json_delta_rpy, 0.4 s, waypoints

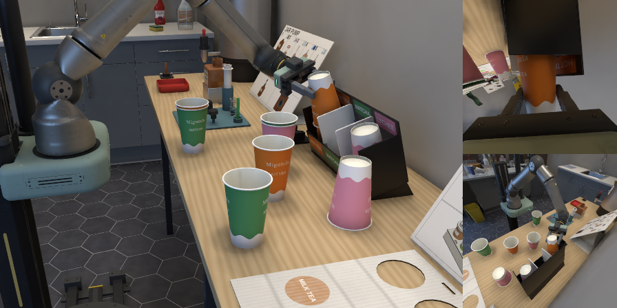R 687 -101 196, 40 -89 -20, 89 34 29, 60. Camera 180 -1163 502, 23 89 -39, 97 -25 0

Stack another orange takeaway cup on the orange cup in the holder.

{"arm": {"position": {"x": 6.4, "y": 0.9, "z": -20.0}, "rotation": {"roll": -0.1, "pitch": 0.0, "yaw": 0.0}, "grip": 0.54}}
